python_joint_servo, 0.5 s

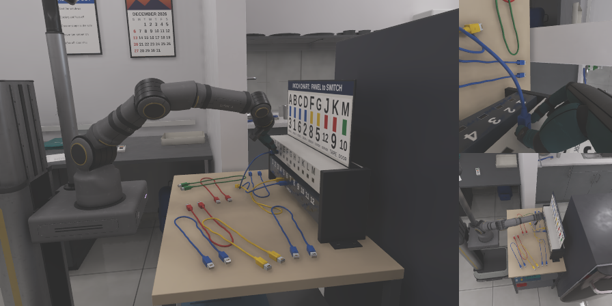R joints 34 51 56 69 0 50 -120, 639 90 154, 62 7 -78, -24 96 -11, 5, tips 21 30 102, 13 58 105, 6 38 52. Torso joints 481. Base. Camera 352 -933 394, 12 97 -23, 99 -13 -3
arm.servo_j([0.587, 0.893, 0.969, 1.200, -0.006, 0.867, -2.096])
arm.gripper.move(0.005)
arm.move_thumb(0.021, 0.030, 0.102)
arm.move_index(0.013, 0.058, 0.105)
arm.move_middle(0.006, 0.038, 0.052)
torso.move(0.481)
base.move(0.000, 0.000, 0.000)

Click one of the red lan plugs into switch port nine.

arm.servo_j([0.697, 0.770, 1.035, 1.364, 0.046, 0.838, -2.084])
arm.gripper.move(0.013)
arm.move_thumb(0.014, 0.023, 0.104)
arm.move_middle(0.005, 0.037, 0.061)
